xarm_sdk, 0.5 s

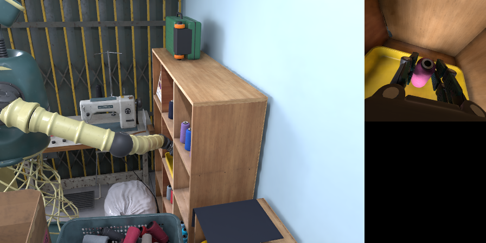R 963 126 102, 82 5 -56, 6 -100 0, 43. Base. Camera 614 -1480 1108, 16 89 -42, 99 -17 2
arm.set_servo_cartesian([963.0, 125.9, 102.3, 179.9, -55.7, 3.3])
arm.set_gripper_position(326)
base.move(0.0, 0.0, 0.0)

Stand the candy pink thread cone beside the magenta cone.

arm.set_servo_cartesian([939.7, 124.4, 140.7, 179.9, -55.7, 3.3])
arm.set_gripper_position(231)
